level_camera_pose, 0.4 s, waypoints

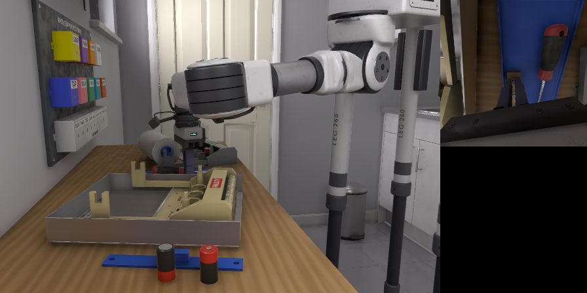R -86 243 940, 1 100 1, -36 0 93, 8. Base. Camera 278, 0 19 98, 100 1 0
R479561485501600501464500593008 B500500500

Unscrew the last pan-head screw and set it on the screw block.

R479562485501600501464500593019
